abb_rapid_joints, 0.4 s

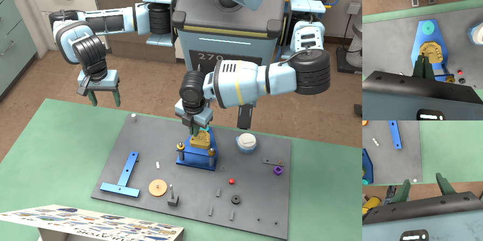R joints 122 68 -80 117 -78 105 41, 412 -342 1085, 0 0 -100, 16 -99 0, 67. L joints 131 4 -105 98 -73 74 69, 405 -53 992, 0 0 -100, 34 94 0, 4. Torso joints 442. Base. Camera 1042 96 1843, -61 -18 -77, -23 97 -5
T_ROB_R: MoveAbsJ [121.8,68.3,-79.8,116.7,-78.2,105.0,40.7], vmax, fine, tool0;
T_ROB_R: g_MoveTo 66.7;
T_ROB_L: MoveAbsJ [131.1,3.7,-105.5,97.8,-73.0,74.0,69.1], vmax, fine, tool0;
T_ROB_L: g_MoveTo 3.8;
Set_torso [441.8];
Set_base [0.0,0.0,0.0];

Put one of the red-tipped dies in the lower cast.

T_ROB_L: MoveAbsJ [130.7,3.1,-106.0,97.8,-73.4,73.8,69.6], vmax, fine, tool0;
T_ROB_L: g_MoveTo 6.0;
Set_base [0.1,0.0,0.0];
